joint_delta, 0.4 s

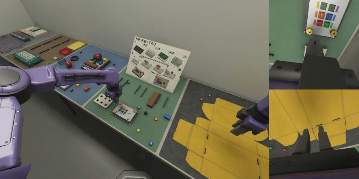R joints 139 113 54 128 30 139 97, 333 -440 153, 0 0 -100, -77 64 0, 24. L joints 109 26 54 89 -50 -75 -46, 539 128 66, 1 0 -100, -86 50 -1, 3. Torso joints 744. Base. Camera 128 2 638, 66 1 -75, 2 -100 0

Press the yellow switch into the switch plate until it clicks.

R500499499500500500501500 L522421502562497537610497 B500500500
